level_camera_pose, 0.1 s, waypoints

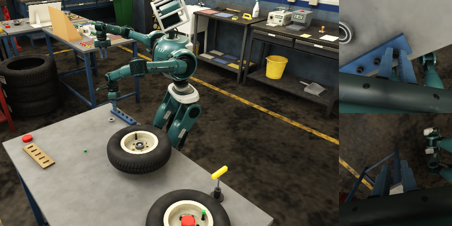R -463 679 1863, 0 100 -1, 94 0 34, 20. L -341 881 1487, 0 100 0, -4 0 100, 12. Base. Camera 922, 0 53 85, 100 -1 0
R384670716500600499594500534020 L415720622500600500496500600012 B500500500

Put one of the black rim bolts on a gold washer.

R384670716500600499594500534021 L417710617500600500496500600000 B500501500
